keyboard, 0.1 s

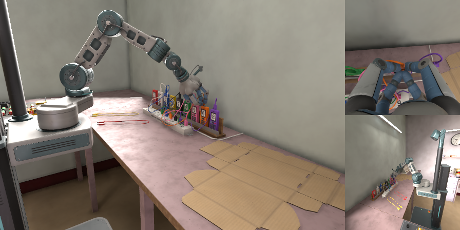R 143 271 1088, 56 78 29, -15 44 -89, 6, tips 0 -16 155, 18 0 157, 0 9 153, -9 0 153. Base. Camera 416, 0 30 95, 100 -1 0

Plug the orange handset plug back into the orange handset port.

> d1 f2 x6
